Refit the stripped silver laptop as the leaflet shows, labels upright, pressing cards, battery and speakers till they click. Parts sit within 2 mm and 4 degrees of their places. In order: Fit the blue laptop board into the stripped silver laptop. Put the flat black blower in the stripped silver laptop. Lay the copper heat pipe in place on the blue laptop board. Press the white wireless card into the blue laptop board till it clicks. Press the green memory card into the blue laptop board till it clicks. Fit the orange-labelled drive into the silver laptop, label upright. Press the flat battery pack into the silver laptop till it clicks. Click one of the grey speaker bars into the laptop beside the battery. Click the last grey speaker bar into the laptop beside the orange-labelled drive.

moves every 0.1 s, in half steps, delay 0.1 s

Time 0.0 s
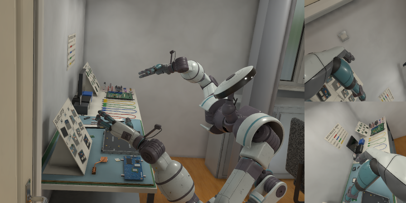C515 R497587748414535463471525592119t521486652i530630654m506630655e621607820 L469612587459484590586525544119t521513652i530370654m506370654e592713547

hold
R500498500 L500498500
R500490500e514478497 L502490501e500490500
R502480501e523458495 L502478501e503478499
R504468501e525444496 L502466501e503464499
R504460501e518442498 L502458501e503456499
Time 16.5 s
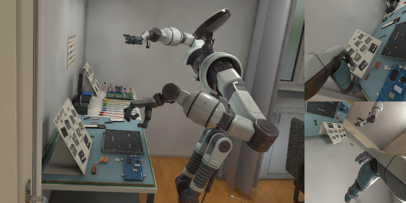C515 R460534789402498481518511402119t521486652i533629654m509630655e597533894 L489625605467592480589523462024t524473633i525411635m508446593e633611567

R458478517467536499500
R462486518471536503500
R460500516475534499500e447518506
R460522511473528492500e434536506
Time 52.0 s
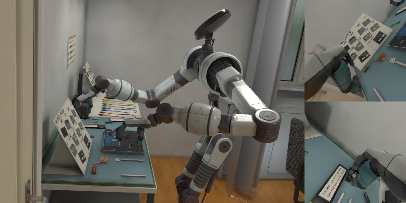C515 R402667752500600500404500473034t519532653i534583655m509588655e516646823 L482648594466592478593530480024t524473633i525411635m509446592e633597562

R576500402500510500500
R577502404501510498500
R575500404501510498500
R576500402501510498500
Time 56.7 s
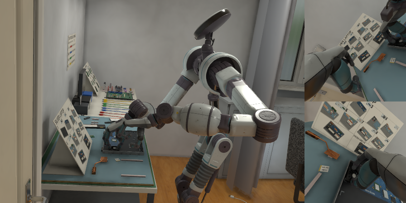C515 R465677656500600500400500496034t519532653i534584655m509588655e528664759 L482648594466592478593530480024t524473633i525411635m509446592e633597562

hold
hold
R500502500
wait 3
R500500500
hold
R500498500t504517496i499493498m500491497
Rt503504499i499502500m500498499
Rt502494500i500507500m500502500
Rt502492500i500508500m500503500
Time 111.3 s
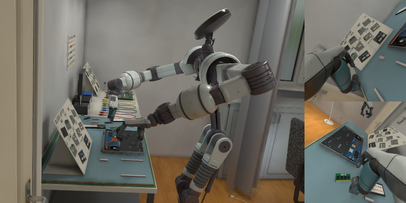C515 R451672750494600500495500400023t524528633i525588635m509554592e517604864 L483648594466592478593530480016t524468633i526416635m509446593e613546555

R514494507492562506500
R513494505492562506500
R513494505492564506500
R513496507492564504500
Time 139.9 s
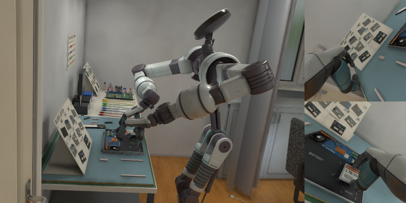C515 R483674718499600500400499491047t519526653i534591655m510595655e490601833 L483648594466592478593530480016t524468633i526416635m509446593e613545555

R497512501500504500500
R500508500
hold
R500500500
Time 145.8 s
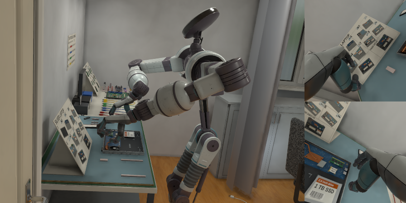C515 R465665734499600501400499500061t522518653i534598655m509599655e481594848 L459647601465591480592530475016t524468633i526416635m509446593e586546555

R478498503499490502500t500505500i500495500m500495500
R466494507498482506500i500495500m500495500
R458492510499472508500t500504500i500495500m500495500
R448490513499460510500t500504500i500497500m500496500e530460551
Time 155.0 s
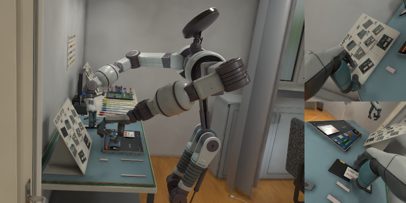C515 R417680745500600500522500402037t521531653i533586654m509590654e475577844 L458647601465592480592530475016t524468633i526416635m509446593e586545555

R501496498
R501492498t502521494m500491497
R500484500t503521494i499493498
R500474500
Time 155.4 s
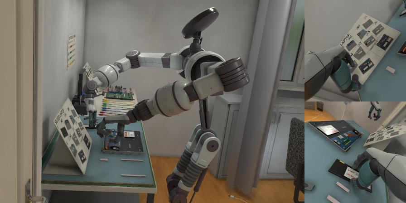C515 R417680745500600500522500402037t520532653i534587654m509591654e475577844 L458648601465592480592530475016t524468633i526416635m509446593e586545555

R503458497500502500500
R512446490500508500500e506462513
R530446470500518500500e507450515
R547456453500526500500e504446512
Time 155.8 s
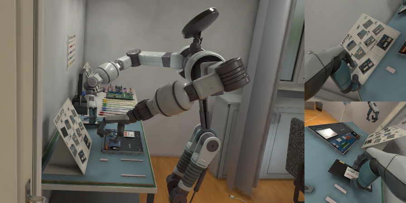C515 R418672745500600500520500402037t520532653i533587654m510591654e476572846 L458647601465592480592530475016t524468633i526416635m509446593e586545555

R561478441500534500500e499446502
R563490438500538500500e491438488
R557496442500536500500e486428474
R552500451498532499500e479418457
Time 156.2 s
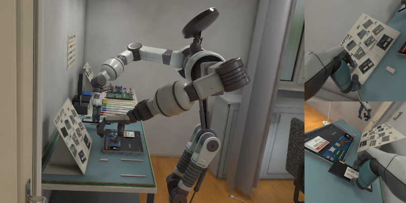C515 R428666734500600501498501400037t520532653i533587654m510591654e475560846 L458647601465591480592530475016t524468633i526416635m509446593e586545555

R543500458497530501500e476406443
R536498464499526502500e477414439
R534502472501520498500e484450456
R528498474501518498500e493492483
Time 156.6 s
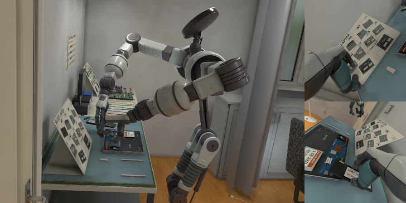C515 R437667725499600500477500403037t520532653i533587654m510591654e471543836 L458648601465592480592530475016t524468633i526416635m509446593e586545555

R526500475498520499500e502536513
R535502468498526499500
R545500459500536500500
R552498449499544502500
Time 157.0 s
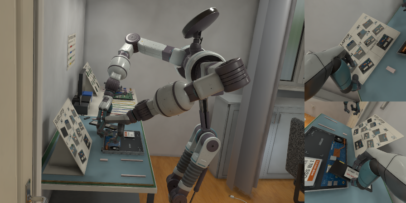C515 R443667720501600500463500407037t520532653i533587654m510591654e471548837 L458648601465592480592530475016t524468633i526416635m509446593e586545555

R554498443499548504500
R555498441499548502500
R557498442499546502500e478574450
R559500442499546502500e473564433
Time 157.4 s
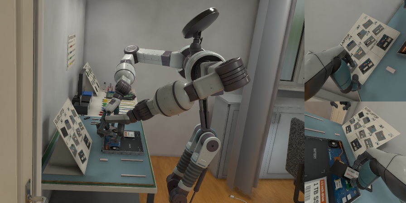C515 R454667709500600500436501423037t520532653i533587654m510591654e470570837 L458647601465592480592530475016t524468633i526416635m509446593e586545555

R561500441499546502500e470560419
R561500441500546500500e469558404
R562500439500544500500e469558391
R565502438502542501500e472560382
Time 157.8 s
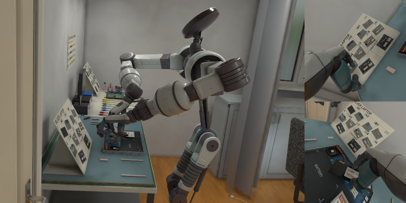C515 R465666698500600499415500447037t520532653i533587654m510591654e464582823 L458647601465591480592530475016t524468633i526416635m509446593e586545555

R568502435502540501500e478558371
R565500436502538501500e482538366
R562502439502532501500e489530371
R555506447502526501500e497532389
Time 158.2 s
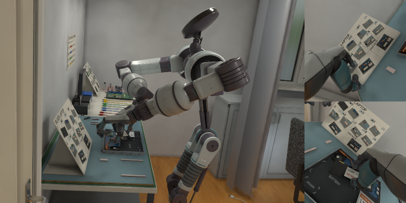C515 R477666686500600499404500473037t520532653i533587654m510591654e460592799 L458648601465592480592530475016t524468633i526416635m509446593e586545555

R549516458503520499500e505540408
R534524470503514499500e508536435
R519528481502508501500e508528460
R509528493e506520483
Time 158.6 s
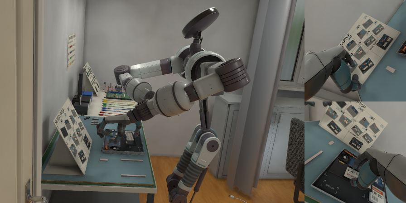C515 R487669677500600499401500488037t520532653i533587654m510591654e460599781 L458648601465592480592530475016t524468633i526416635m509446593e586545555

R503522499e504512495
R502512501e502506501
R500504500
hold
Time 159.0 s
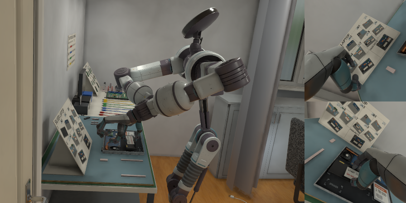C515 R487673676499600500401499489037t520532653i533587654m510591654e461602779 L458647601465592480592530475016t524468633i526416635m509446593e586545555

hold
hold
R501502503500504500500
R501504504499506502500
R501508504499508502500
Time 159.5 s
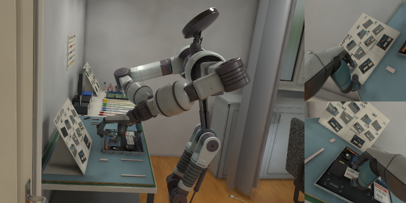C515 R487674676499600500400499490037t520532653i533587654m510591654e462603779 L458648601465592480592530475016t524468633i526416635m509446593e586545555

R501508504499508504500
R501510503
R500510500
R500508500502500501500
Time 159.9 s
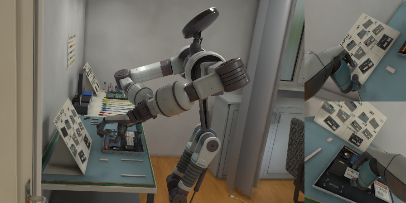C515 R488676677497600499400497495037t520532653i533587654m510591654e462605778 L458648601465592480592530475016t524468633i526416635m509446593e586545555

hold
hold
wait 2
R500502500
R500506500
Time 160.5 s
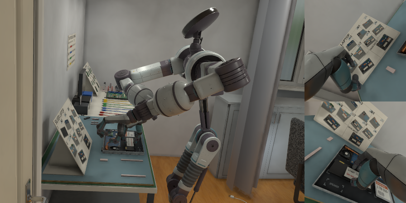C515 R487677677497600500400497495037t520532653i533587654m510591654e463606778 L458648601465592480592530475016t524468633i526416635m509446593e586545555

R502508501
R502506501
hold
hold
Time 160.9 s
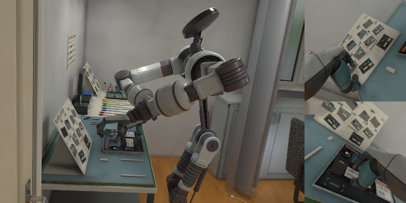C515 R488678676498600500400498495037t520533652i533588654m510592655e463607778 L458648601465592480592530475016t524468633i526416635m509446593e586545555

hold
R499504502
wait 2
R500508500e499498497
R500512500e499498497
R500516500
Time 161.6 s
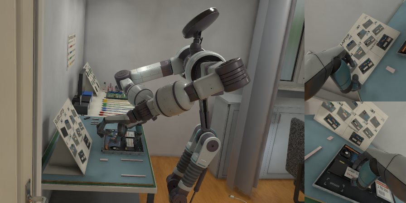C515 R488678676498600500400498495037t520533652i533588654m510592655e463606778 L458647601465592480592530475016t524468633i526416635m509446593e586546555

R499520502
R499522502
R499522502
hold
hold
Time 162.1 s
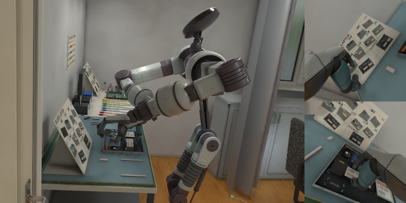C515 R488678676498600500400498495037t519534652i533588654m510593655e463606778 L458648601465592480592530475016t524468633i526416635m509446593e586546555

R497514501
R499506502
R499500502
R500496500
R500494500
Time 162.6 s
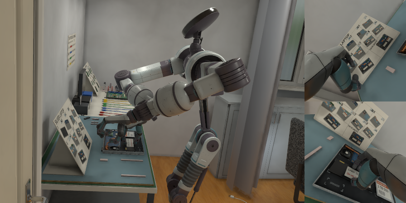C515 R488678677498600500400498495037t520534652i533588654m510593655e463607778 L458648601465592480592530475016t524468633i526416635m509446593e586546555

hold
hold
R500496500
hold
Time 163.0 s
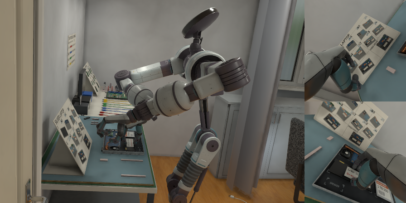C515 R488678677497600500400497495037t520533652i533588654m510592655e463607778 L458647601465592480592530475016t524468633i526416635m509446593e586545555

hold
R500498500
R500500500t503520495
Rt503513497i499495499m499491498
Rt502500500i500501500m499496499
Rt501491501i500504501m499500500
Rt501490501i501505501
Rt500491501
Ri500501500
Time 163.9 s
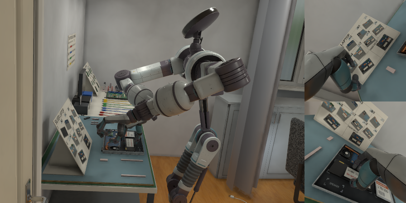C515 R487678677497600500400497495044t521527653i533591655m509592655e463606778 L458648601465592480592530475016t524468633i526416635m509446593e586545555

Rt500499500
hold
R500496500
R500490500
R500482500e494486498
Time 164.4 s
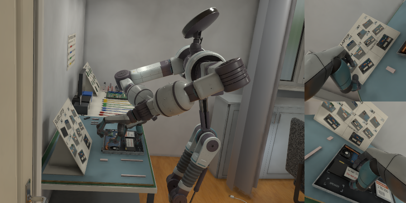C515 R488678677497600500400497495049t521523654i533592655m509592655e463606778 L458648601465592480592530475016t524468633i526416635m509446593e586546555

R501476503e494482500
R500464513e492478512
R498456525e491476524
R496458535e492476535
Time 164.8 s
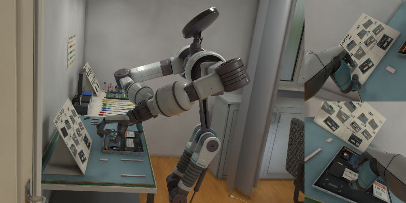C515 R488673677497600500400497495049t521523654i533592655m509592655e462603779 L458648601465592480592530475016t524468633i526416635m509446593e586546555

R498468540e493480538
R499482533e496486530
R499488521
hold
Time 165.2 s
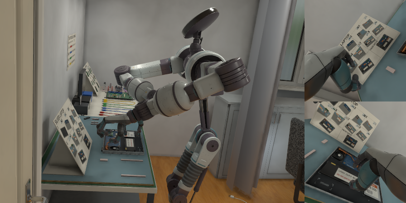C515 R487666685497600500400497495049t521523654i533592655m509592655e460599786 L458648601465592480592530475016t524468633i526416635m509446593e586545555

hold
R500502500
hold
hold
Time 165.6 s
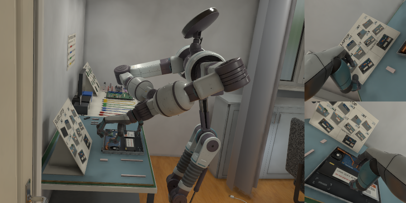C515 R487665685497600500400497495049t521523654i533592655m509592655e460599786 L458648601465592480592530475016t524468633i526416635m509446593e586545555

hold
hold
Rt500496500i499506501m500495497
Rt500485501i496518502m498479485
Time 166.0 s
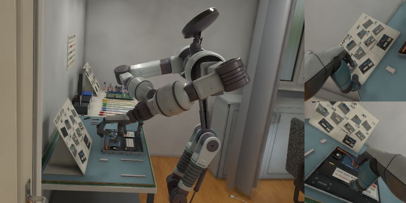C515 R487665686497600500400497495049t521523654i533592655m509592655e460599787 L458648601465592480592530475016t524468633i526416635m509446593e586545555

Rt500474501i492527501m498464461
Rt501471499i493528497m500471451
Rt501479497i493518495m501486459
Rt500489497i495509497m501497482
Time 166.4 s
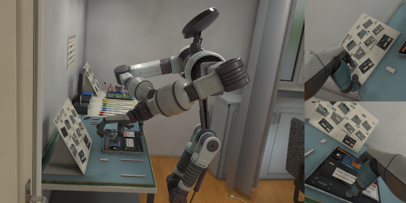C515 R487665686497600500400497495076t521494654i526624655m507555607e460599787 L458648601465592480592530475016t524468633i526416635m509446593e586545555

Rm501499493
Rm500500496
hold
hold
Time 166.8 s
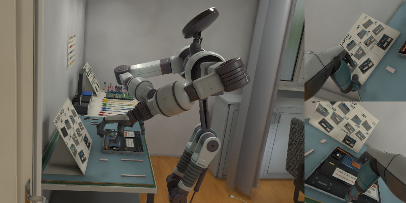C515 R487665686497600500400497495085t521487652i521630653m508554594e460599787 L458648601465592480592530475016t524468633i526416635m509446593e586545555

R495498509t500506502i500499501
R491496520499498502500t500510502i500496502
R481494542498498506500t500512501i500492502
R472492560497496509500t500512500i500491501e503472575
